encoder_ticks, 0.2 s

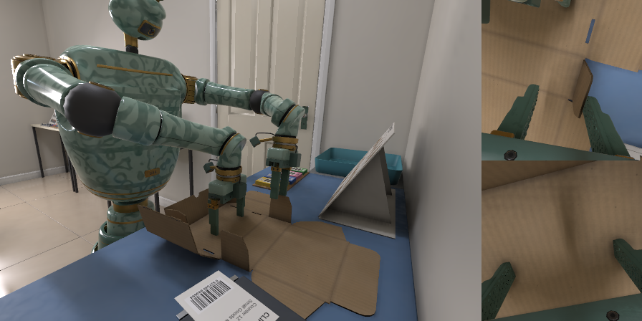R joints 90 9 -104 82 107 -87 99, 486 -3 15, 0 0 -100, -4 100 0, 109. L joints 93 23 -92 74 116 -89 79, 585 93 89, 2 -18 -98, -4 98 -18, 50. Torso joints 264. Base. Camera 841 -467 328, -55 80 -24, 82 57 2
3072,2151,867,2986,3261,1054,3175,109,3101,2306,1004,2887,3367,1036,2944,50,264,0,0,2048

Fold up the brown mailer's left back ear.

3061,2145,862,2971,3254,1058,3167,110,3052,2320,1056,2887,3364,1115,2878,50,263,0,0,2048
